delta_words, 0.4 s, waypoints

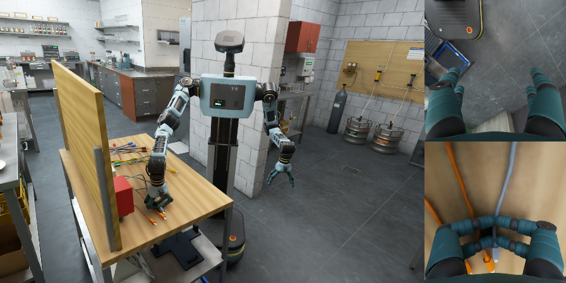R -206 698 847, 0 100 1, 85 0 53, 0, tips 19 -7 109, 19 7 108, -19 8 109, -19 -9 109. L 429 706 1122, 0 100 0, 100 0 -6, 112, tips 19 66 131, 19 -66 131, -19 -66 131, -19 66 131. Base. Camera 1540, 2 39 92, 100 -5 0

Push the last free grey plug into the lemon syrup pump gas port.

R up 8 tipnear 1t500514486i500479478m500479478r500521478 L away 1 tipaway 0t500500500r500500500 B500500500
